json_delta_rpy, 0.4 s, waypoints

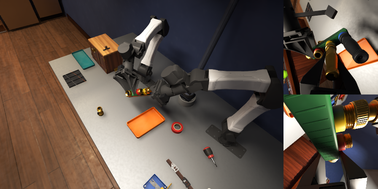R 316 -131 197, 69 65 -31, -33 67 66, 36. L 231 -69 213, 30 -67 -68, -34 59 -73, 24. Camera 650 305 807, -45 -49 -75, -74 67 0

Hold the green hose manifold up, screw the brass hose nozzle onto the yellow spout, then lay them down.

{"right": {"position": {"x": 0.4, "y": 0.0, "z": 0.7}, "rotation": {"roll": 0.0, "pitch": -0.2, "yaw": 0.0}, "grip": 0.34}, "left": {"position": {"x": 1.2, "y": -0.9, "z": 1.7}, "rotation": {"roll": 8.0, "pitch": -12.4, "yaw": -14.0}, "grip": 0.19}}
